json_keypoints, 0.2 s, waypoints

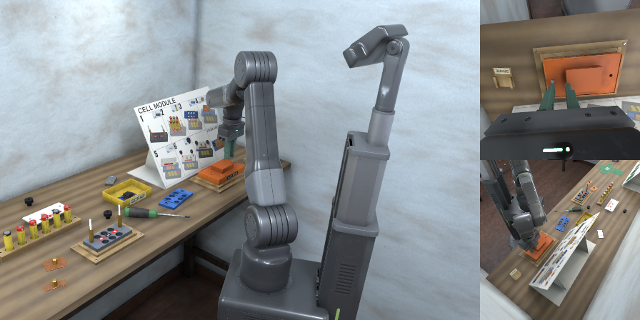R 271 -481 897, 0 0 -100, 41 91 0, 20. Base. Camera 15 1059 1587, 12 -90 -41, -98 -17 8
{"arm": {"points": [270.7, -481.1, 1016.6, 262.3, -499.0, 896.6, 278.7, -462.7, 896.6]}, "base": [0.0, 0.0, 0.000]}

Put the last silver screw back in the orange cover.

{"arm": {"points": [294.7, -445.8, 1026.6, 286.7, -464.2, 906.7, 303.0, -427.9, 906.6]}, "base": [-0.4, 0.0, 0.000]}
